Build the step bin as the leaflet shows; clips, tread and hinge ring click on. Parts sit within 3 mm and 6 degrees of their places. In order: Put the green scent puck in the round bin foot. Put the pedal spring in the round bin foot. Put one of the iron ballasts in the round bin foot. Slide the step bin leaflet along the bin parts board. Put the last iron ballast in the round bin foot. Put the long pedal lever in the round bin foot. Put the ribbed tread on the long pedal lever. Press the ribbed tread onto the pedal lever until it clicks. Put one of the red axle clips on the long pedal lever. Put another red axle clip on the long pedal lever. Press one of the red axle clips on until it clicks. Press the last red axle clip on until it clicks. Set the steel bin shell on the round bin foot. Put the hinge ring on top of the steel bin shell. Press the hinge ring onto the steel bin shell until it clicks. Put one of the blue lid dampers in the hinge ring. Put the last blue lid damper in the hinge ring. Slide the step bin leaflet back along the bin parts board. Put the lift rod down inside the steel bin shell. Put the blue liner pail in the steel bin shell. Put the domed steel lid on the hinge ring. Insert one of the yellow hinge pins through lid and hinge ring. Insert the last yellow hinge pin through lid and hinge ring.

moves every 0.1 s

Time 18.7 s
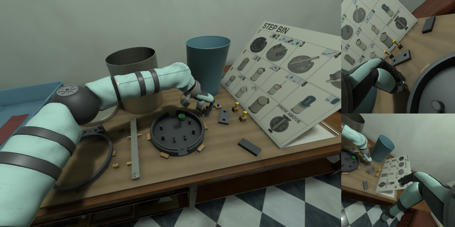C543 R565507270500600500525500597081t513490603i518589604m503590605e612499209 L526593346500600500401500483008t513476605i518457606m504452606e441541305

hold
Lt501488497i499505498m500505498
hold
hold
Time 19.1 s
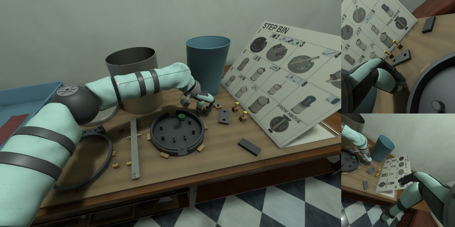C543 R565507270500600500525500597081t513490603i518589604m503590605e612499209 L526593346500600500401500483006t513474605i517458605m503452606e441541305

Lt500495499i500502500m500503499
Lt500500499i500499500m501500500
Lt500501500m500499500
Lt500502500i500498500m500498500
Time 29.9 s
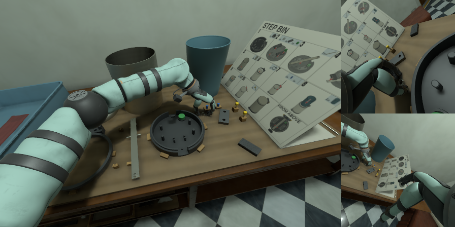C543 R565507270500600500525500597081t513490603i518589604m503590605e612499209 L525593346500600500400500509028t513480604i518440605m504439605e445545305

L499500499
hold
Lt499502501
L499499499i500499501
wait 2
L498499499t499502500
Li500499500
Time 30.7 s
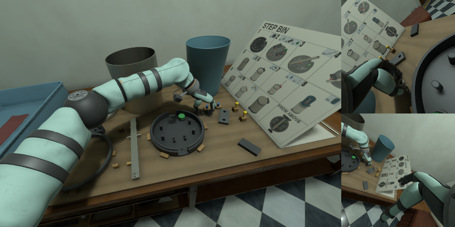C543 R565507270500600500525500597081t513490603i518589604m503590605e612499209 L525593346500600500400500509030t512482605i518439606m504439605e445545305

Lt500502500
L499499499t500496500i500504500m500503500
Lt500494500i500506500m500505500
hold
Lt500494500i500508499m500505500
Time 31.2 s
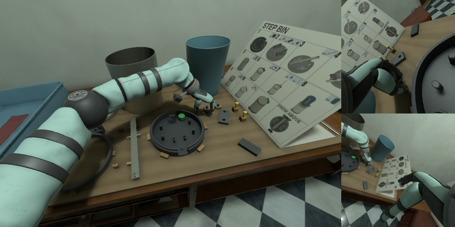C543 R565507270500600500525500597081t513490603i518589604m503590605e612499209 L525593346500600500400500509023t512478605i518442606m504443605e445545305

Lt500495500i500508499m500505500
Lt500496500i500507499m500505500
Lt500495500i500506500m500505500
Lt500494500i500505500m500505500
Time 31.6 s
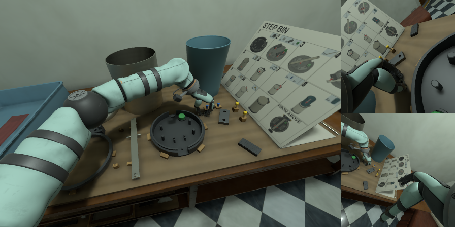C543 R565507270500600500525500597081t513490603i518589604m503590605e612499209 L524593346500600500400500509012t513474605i518450605m504449605e445545305

Lt500494500i500505500m500505500
Lt500498499i500506500m500500499
Lt500496499i500504500m500502499
Lt501490497i500502498m500503498
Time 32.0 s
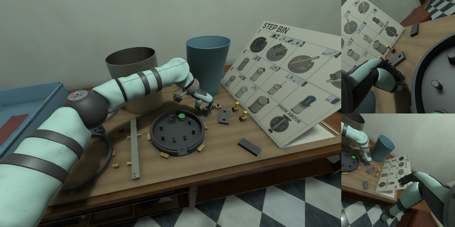C543 R565507270500600500525500597081t513490603i518589604m503590605e612499209 L524593346500600500400500509009t513474605i518454606m503450605e445545305

Lt501486496i499504497m500505498
Lm500504499
hold
Li500503499m500505498
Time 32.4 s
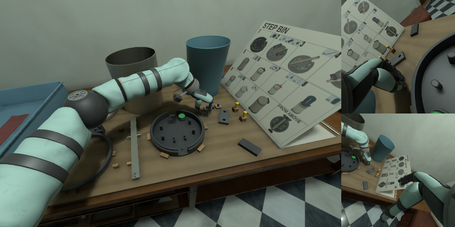C543 R565507270500600500525500597081t513490603i518589604m503590605e612499209 L524593346500600500400500509006t513471605i517455604m503450606e445545305

Lt500489497
hold
Lt498492498
Lt500496499m501501500
